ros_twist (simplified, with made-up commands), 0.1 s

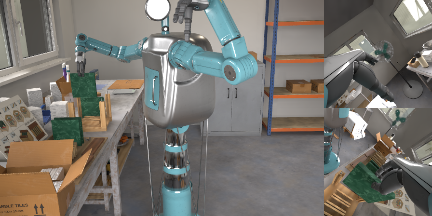R 381 -502 353, 0 1 -100, 39 92 1, 9, tips 15 37 123, 23 61 125, 5 60 125. L 216 563 631, 40 32 -86, -57 -64 -51, 96, tips 15 12 123, 21 -106 124, 4 -106 125. Base. Camera 630 1431 666, -35 -90 -27, -93 37 -3

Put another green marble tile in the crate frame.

right_twist: {linear: {x: -0.108, y: -0.165, z: -0.111}, angular: {x: -0.01, y: 0.00, z: 0.06}}
right_gripper: {position: 0.000}
right_thumb: {thumb_x: 0.000, thumb_y: 0.000, thumb_z: 0.000}
right_index: {index_x: 0.000, index_y: 0.000, index_z: 0.000}
right_middle: {middle_x: 0.000, middle_y: 0.000, middle_z: 0.000}
left_twist: {linear: {x: 0.000, y: 0.000, z: 0.000}, angular: {x: 0.00, y: 0.00, z: 0.00}}
left_gripper: {position: 0.096}
left_thumb: {thumb_x: 0.000, thumb_y: 0.000, thumb_z: 0.000}
left_index: {index_x: 0.000, index_y: 0.000, index_z: 0.000}
left_middle: {middle_x: 0.000, middle_y: 0.000, middle_z: 0.000}
cmd_vel: {linear: {x: 0.000, y: 0.000}, angular: {z: 0.00}}
